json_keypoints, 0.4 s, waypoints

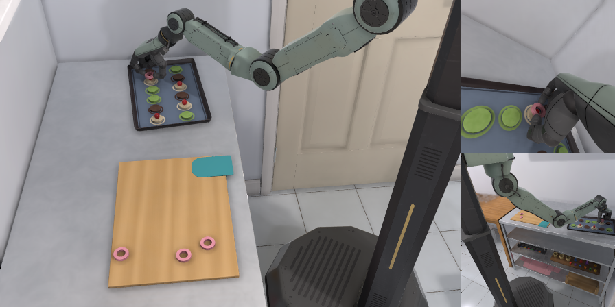R 828 -66 823, 2 0 -100, 100 8 2, 16, tips 22 31 128, 23 80 130, 8 52 85, -13 48 76. Base. Camera -112 1126 1796, 35 -66 -67, -89 -46 0
{"arm": {"points": [825.3, -65.2, 943.3, 809.9, -67.1, 823.0, 845.5, -64.1, 823.7], "thumb": [22.3, 31.1, 128.1], "index": [23.1, 79.7, 130.0], "middle": [8.4, 52.2, 85.3], "ring": [-13.5, 48.5, 75.8]}, "base": [0.0, 0.0, 0.000]}

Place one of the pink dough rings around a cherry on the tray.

{"arm": {"points": [824.8, -65.4, 930.2, 809.9, -67.2, 809.9, 844.7, -64.4, 810.6], "thumb": [22.2, 31.6, 127.8], "index": [23.0, 79.0, 130.2], "middle": [8.4, 52.2, 85.2], "ring": [-13.5, 48.5, 77.1]}, "base": [0.2, 0.0, -0.001]}
